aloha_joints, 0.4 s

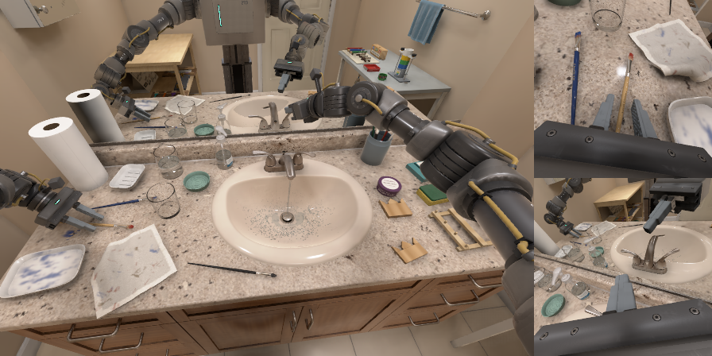R joints 77 24 -66 62 -37 -13 -104, 832 -136 1088, 75 47 -47, 53 -85 0, 0. L joints 78 39 -141 25 -15 89 -148, 577 484 876, -10 -70 -71, -99 15 0, 30. Torso joints 764. Base. Head -5 44. Camera 131 -6 1463, 71 -6 -70, -8 -100 0
[1.366, 0.679, -2.464, 0.430, -0.255, 1.558, -2.586, 0.27, 1.351, 0.422, -1.153, 1.090, -0.641, -0.234, -1.819, 0.00, 0.764, 0.000, 0.000, 0.000, -0.079, 0.776]

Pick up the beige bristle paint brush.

[1.359, 0.676, -2.461, 0.418, -0.251, 1.564, -2.583, 0.00, 1.352, 0.421, -1.154, 1.087, -0.641, -0.234, -1.820, 0.00, 0.764, 0.000, 0.000, 0.000, -0.079, 0.776]
